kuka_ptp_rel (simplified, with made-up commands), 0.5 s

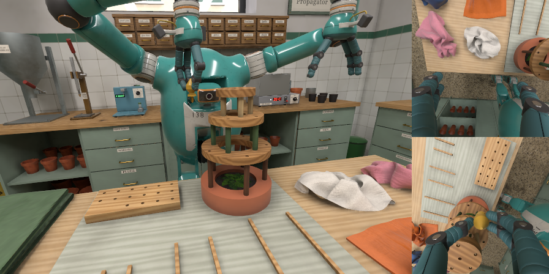R joints 116 57 -75 105 -63 95 55, 388 -92 1142, -1 0 -100, -94 -35 1, 20, tips 0 -19 146, 12 18 146, -12 18 147. L joints 98 92 -60 110 -66 106 -45, 370 337 1157, 0 1 -100, 0 -100 -1, 126, tips 0 75 145, 12 -74 147, -12 -74 147. Torso joints 481. Base. Camera 900 -151 1160, -94 17 -30, 19 98 -4

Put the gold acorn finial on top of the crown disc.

R: PTP_REL {A1 8.15, A2 -16.17, A3 1.25, A4 -20.80, A5 2.59, A6 6.27, A7 -0.44}
R: GRIP(4.8)
L: PTP_REL {A1 0.01, A2 -0.05, A3 -0.01, A4 -0.04, A5 -0.02, A6 0.01, A7 0.01}
